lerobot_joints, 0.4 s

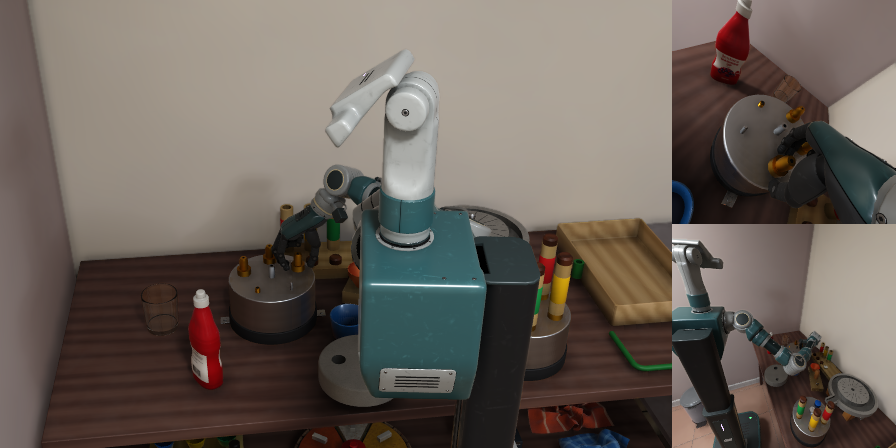R joints -42 43 58 87 85 -69 -52, 240 -611 951, 0 0 -100, 99 11 0, 39, tips 15 19 124, 24 74 125, 7 74 125, -10 40 66, -21 39 59. Torso joints 827. Base. Camera 128 1001 2010, 1 -86 -51, -100 -2 1
{"j1.pos": -41.8, "j2.pos": 42.8, "j3.pos": 58.4, "j4.pos": 87.0, "j5.pos": 84.8, "j6.pos": -68.9, "j7.pos": -52.3, "grip.pos": 41, "thumb_x.pos": 15.3, "thumb_y.pos": 19.4, "thumb_z.pos": 124.3, "index_x.pos": 23.7, "index_y.pos": 73.7, "index_z.pos": 125.2, "middle_x.pos": 6.5, "middle_y.pos": 74.1, "middle_z.pos": 124.7, "ring_x.pos": -9.7, "ring_y.pos": 40.4, "ring_z.pos": 66.1, "little_x.pos": -21.1, "little_y.pos": 38.6, "little_z.pos": 59.4, "t1.pos": 826.8, "forward.pos": 0.0, "left.pos": 0.0, "turn_left.pos": 0.0}

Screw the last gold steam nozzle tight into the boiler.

{"j1.pos": -33.9, "j2.pos": 57.7, "j3.pos": 46.9, "j4.pos": 65.8, "j5.pos": 99.0, "j6.pos": -92.0, "j7.pos": -98.9, "grip.pos": 33, "thumb_x.pos": 15.3, "thumb_y.pos": 24.5, "thumb_z.pos": 124.3, "index_x.pos": 23.6, "index_y.pos": 69.7, "index_z.pos": 125.1, "middle_x.pos": 6.5, "middle_y.pos": 70.1, "middle_z.pos": 124.7, "ring_x.pos": -9.8, "ring_y.pos": 40.5, "ring_z.pos": 65.6, "little_x.pos": -21.1, "little_y.pos": 39.0, "little_z.pos": 58.9, "t1.pos": 826.8, "forward.pos": 0.1, "left.pos": 0.0, "turn_left.pos": 0.0}
